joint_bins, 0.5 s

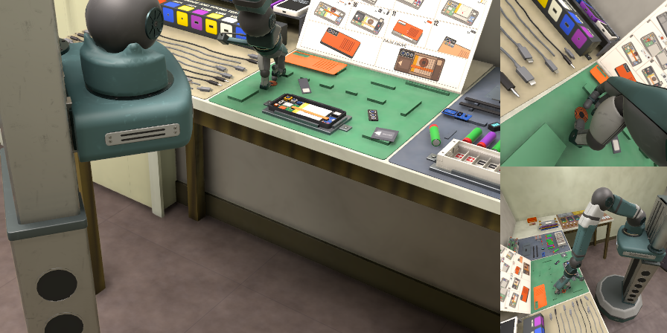R joints -46 55 103 -16 0, 451 430 -4, 1 1 -100, 69 72 2, 13, tips 17 27 106, 18 66 108, 6 43 69. Torso joints 694. Base. Camera -100 -1131 767, 26 82 -51, 95 -30 0

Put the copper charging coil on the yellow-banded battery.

129 119 134 131 127 25 128 127 128 128 128 128 128 129 125 128 128 128 128
